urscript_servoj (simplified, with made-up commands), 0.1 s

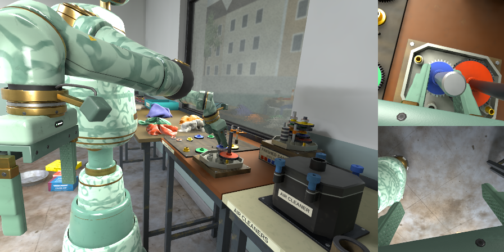R joints 70 14 97 117 67 123 6, 141 -580 165, 0 0 -100, 0 -100 0, 110. L joints 59 1 -79 74 60 -110 -53, 519 -3 82, 46 19 -87, 37 -93 0, 30. Torso joints 442. Base. Camera 322 -858 338, 5 98 -21, 100 -4 6
right: servoj([1.2261, 0.2520, 1.6897, 2.0498, 1.1752, 2.1500, 0.0988])
right: rq_move(0)
left: servoj([1.0243, 0.0195, -1.3743, 1.2906, 1.0473, -1.9195, -0.9247])
left: rq_move(186)
set_torso([0.442])
set_base([0.000, 0.000, 0.0000])

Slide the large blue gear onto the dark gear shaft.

left: servoj([1.0290, 0.0202, -1.3679, 1.2980, 1.0575, -1.9334, -0.9206])
left: rq_move(169)
set_base([0.000, 0.000, -0.0002])
